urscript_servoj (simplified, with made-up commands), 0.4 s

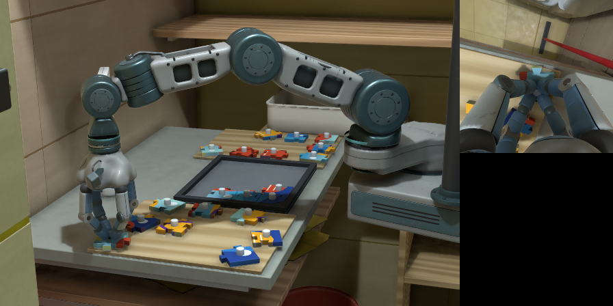R joints -70 25 59 50 0 72 61, 480 534 38, -1 -1 -100, 97 -26 -1, 9, tips 0 -13 157, 14 0 157, 0 14 157, -14 0 157. Torso joints 550. Base. Camera -466 1528 614, 53 -79 -30, -83 -55 -2
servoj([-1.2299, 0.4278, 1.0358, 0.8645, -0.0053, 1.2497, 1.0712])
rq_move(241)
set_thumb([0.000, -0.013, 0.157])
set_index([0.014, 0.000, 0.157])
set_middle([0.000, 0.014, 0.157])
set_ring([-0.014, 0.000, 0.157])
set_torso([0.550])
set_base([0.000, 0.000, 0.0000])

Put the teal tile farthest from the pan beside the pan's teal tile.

servoj([-1.2398, 0.4493, 0.9635, 0.9195, 0.0062, 1.2613, 1.0066])
rq_move(255)
set_thumb([0.000, -0.005, 0.153])
set_index([0.004, 0.000, 0.151])
set_middle([0.000, 0.003, 0.151])
set_ring([-0.001, 0.000, 0.151])
set_base([0.000, 0.000, 0.0001])
